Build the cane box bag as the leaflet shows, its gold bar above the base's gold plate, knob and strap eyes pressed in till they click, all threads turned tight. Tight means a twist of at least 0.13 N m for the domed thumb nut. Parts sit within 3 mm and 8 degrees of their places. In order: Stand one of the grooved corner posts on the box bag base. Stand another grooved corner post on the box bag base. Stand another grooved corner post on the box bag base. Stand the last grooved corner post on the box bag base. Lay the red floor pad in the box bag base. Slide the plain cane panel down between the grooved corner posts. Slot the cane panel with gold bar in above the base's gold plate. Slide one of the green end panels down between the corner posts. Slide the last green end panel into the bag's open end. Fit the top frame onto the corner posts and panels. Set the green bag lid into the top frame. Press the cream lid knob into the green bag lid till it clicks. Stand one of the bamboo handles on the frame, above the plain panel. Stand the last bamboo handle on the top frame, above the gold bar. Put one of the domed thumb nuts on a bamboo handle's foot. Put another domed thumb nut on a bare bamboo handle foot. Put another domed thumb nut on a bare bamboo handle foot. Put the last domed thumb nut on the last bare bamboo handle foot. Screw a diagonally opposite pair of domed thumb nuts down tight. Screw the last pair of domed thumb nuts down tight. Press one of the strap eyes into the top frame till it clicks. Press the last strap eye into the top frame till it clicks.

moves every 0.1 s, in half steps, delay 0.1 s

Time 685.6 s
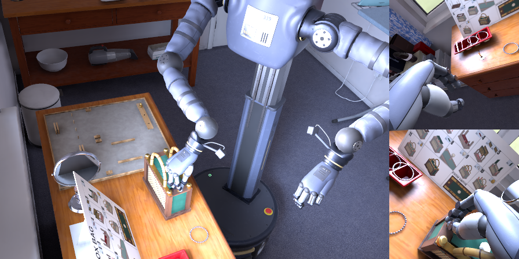C542 R515764471503600491419497441000t517544624i524551625m506552624r490543556l478541551e499705562 L605734440499600499573501568021t515471625i524435625m506435625r490460566l479461559e688657493

R497530503
R496532502
hold
hold
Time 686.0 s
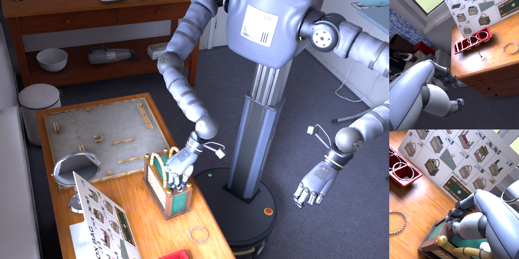C542 R515764471503600491419497441000t517544624i524551625m506552624r490543556l478541551e499705562 L606734440499600499573501568021t515471625i524435625m506435625r490460566l479461559e688657493

hold
R496522502505498496500t501517493i498493497m499492497e496498502
R496512502506496493500t500515494i498494497e490494502
R496500502505494491500t500513495i498495498m500493498
R495490504505494491500t500512495m500494498
